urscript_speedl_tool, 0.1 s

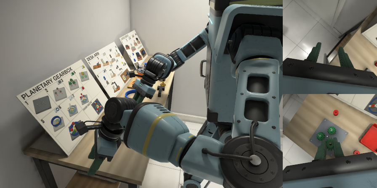R -34 452 681, -47 84 -28, -51 0 86, 20. L -150 453 367, -47 87 -12, -23 1 97, 50. Base. Camera 576, 0 49 87, 100 0 0

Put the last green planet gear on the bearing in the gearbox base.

speedl(in_tool([-0.033, -0.025, 0.089, 0.11, 0.02, -0.10]), a=5) # right
rq_move(236) # right
speedl(in_tool([0.000, 0.000, 0.000, 0.00, 0.00, 0.00]), a=5) # left
rq_move(140) # left
set_base([0.000, 0.000, 0.00])
